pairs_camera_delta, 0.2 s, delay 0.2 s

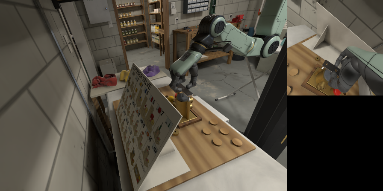R 172 -23 564, 13 83 55, -94 28 -19, 12, tips 23 34 129, 24 75 131, 8 54 75, -13 51 67. Base. Camera 476, -13 -83 -55

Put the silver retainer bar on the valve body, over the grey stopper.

position x=+2 y=+5 z=+4 rotation rx=-0.1 ry=-0.3 rz=-0.1 grip=-12 thumb thumb_x=+1 thumb_y=+10 thumb_z=-5 index index_x=+2 index_y=-14 index_z=-7 middle middle_x=+0 middle_y=-1 middle_z=+1 ring ring_x=+0 ring_y=-1 ring_z=+1 | base forward=+0 left=+0 turn_left=+0.0
